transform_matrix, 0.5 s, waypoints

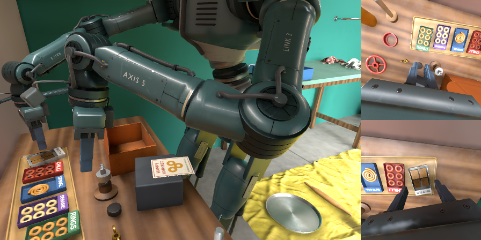R 564 -180 73, 0 0 -100, 22 -97 0, 69. L 467 150 158, 18 0 -98, -10 -99 -2, 17. Base. Camera 494 568 413, -46 -79 -40, -87 50 0
right matrix: 0.974 0.224 -0.001 0.564 0.224 -0.974 -0.005 -0.180 -0.002 0.004 -1.000 0.073; gripper: 0.069
left matrix: 0.978 -0.100 0.183 0.467 -0.101 -0.995 -0.002 0.150 0.182 -0.017 -0.983 0.158; gripper: 0.017
base: 0.000 0.000 0.000

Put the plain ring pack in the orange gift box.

right matrix: 0.974 0.224 -0.001 0.564 0.224 -0.974 -0.004 -0.180 -0.002 0.004 -1.000 0.073
left matrix: 0.982 -0.077 0.174 0.550 -0.078 -0.997 -0.004 0.143 0.173 -0.009 -0.985 0.075; gripper: 0.068
